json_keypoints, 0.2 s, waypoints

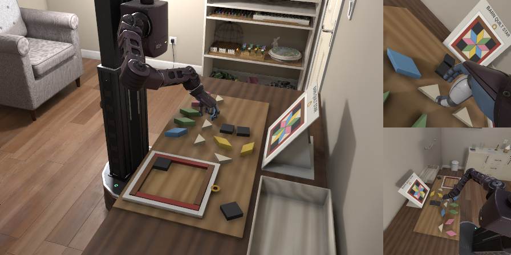R 431 -136 72, -1 0 -100, 98 19 -1, 42, tips 13 12 104, 20 67 105, 5 67 105, -8 34 56, -18 33 51. Base. Camera 920 -1322 824, -36 76 -54, 89 45 3
{"arm": {"points": [431.5, -135.0, 192.3, 400.3, -141.4, 72.5, 461.4, -129.8, 72.2], "thumb": [12.7, 12.1, 104.4], "index": [20.2, 66.8, 105.3], "middle": [5.1, 66.9, 105.5], "ring": [-8.1, 33.7, 56.0], "little": [-18.1, 33.0, 50.6]}, "base": [0.0, 0.0, 0.000]}

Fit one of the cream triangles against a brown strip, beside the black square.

{"arm": {"points": [430.3, -132.0, 181.9, 400.5, -138.1, 61.7, 461.8, -126.4, 62.1], "thumb": [12.8, 12.3, 104.4], "index": [20.2, 66.3, 105.3], "middle": [5.2, 66.4, 105.4], "ring": [-8.1, 33.7, 56.2], "little": [-18.1, 33.0, 49.6]}, "base": [0.2, 0.0, 0.000]}
